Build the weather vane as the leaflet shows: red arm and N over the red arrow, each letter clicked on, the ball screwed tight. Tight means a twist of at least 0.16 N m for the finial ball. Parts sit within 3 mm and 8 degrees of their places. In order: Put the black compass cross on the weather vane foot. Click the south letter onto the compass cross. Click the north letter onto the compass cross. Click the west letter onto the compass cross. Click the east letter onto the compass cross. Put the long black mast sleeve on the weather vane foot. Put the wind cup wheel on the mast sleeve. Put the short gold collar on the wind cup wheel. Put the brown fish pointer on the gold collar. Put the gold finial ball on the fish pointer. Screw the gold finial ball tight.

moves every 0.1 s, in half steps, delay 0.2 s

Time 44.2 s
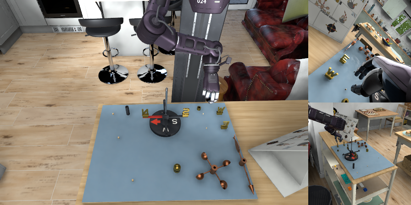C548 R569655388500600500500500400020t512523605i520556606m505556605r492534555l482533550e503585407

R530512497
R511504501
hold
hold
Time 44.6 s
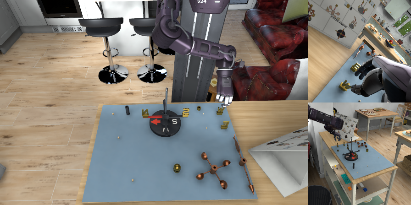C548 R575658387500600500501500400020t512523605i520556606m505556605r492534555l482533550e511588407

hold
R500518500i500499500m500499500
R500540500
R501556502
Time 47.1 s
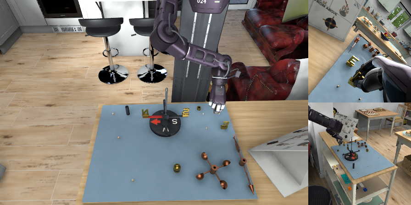C548 R562663380501600500473500404000t512535604i521545605m505547605r492534552l483533547e508590409

R424464448501566502500e506424471
R424468450500568500500m500492496r499500498l500500498e504438480
R423470452500568500500e502450487
R422472455501566502500e502460491
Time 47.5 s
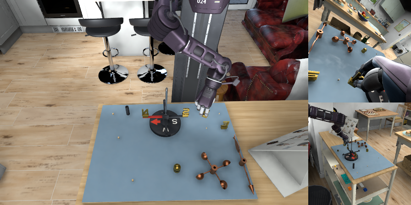C548 R548657370500600500436500423000t512534604i521545605m505547605r492534550l483533545e508575403

R417476454501566502500r500501498l500501499e498470494
R413480455501566502500e495480497
R408486457500564500500e493492498
R403494462500560500500e487502504
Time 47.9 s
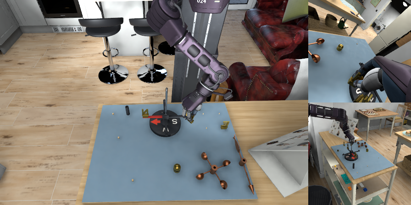C548 R530652360500600500408500461000t512534604i521545605m506547605r492534548l482534544e507569402

R412498470499548502500e487512506
R434502480501532502500t503517493r500501499l500501499e495514504
R462502491501518502500
R486500496
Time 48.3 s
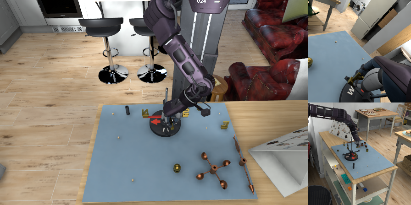C548 R511652353500600501400500496000t512534604i521545605m506547605r492535547l482534543e505570402

hold
hold
R502498501
hold
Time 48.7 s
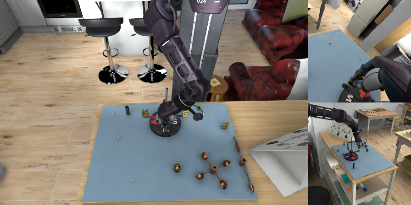C548 R510652353500600500400500498000t512534604i521545605m506547605r492535547l482535543e505571402

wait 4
R505502503499508502500e518504497
R507508502500514506500e540508494
R509512503502516508500e551514495
R509510502502516508500e549520498
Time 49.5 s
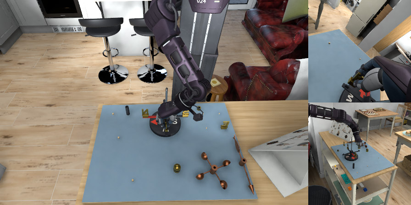C548 R511652353498600500400498503000t512534604i521545605m506547605r492535547l482535543e509571402

R506510500e534518502
R502510501
R501514502
R501516504
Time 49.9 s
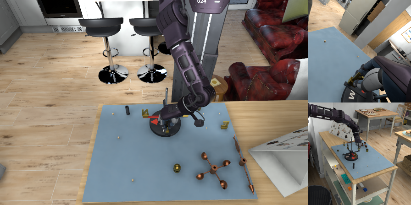C548 R512655353495600502401495510000t512534604i521545605m506547605r492535547l482535543e516575402

R502510501
hold
R502500501
hold
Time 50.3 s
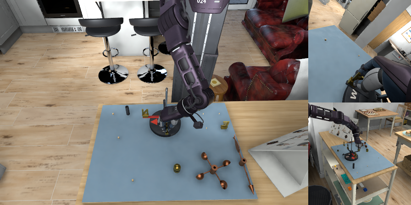C548 R512657353495600502401495510000t512534604i521545605m506547605r492535547l482535543e517577403

hold
hold
R498510501507502502500
R499516498511502503500
R504518499
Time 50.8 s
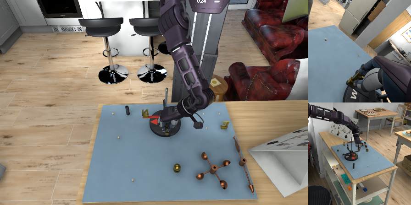C548 R511657353495600502401495510000t512534604i521545605m506547605r492535547l482535543e519579403

R506512500502500501500
R505514503
R503518503
R503518503499498498500e503508503
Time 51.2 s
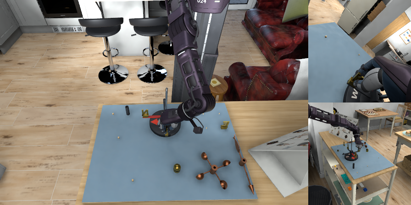C548 R511660353493600507401493510000t512534604i521545605m506547604r492535547l482535543e529588408

R503516503e493496496
R501502504e471464480
R501490504498500501500e455448474
R502484506494502500500
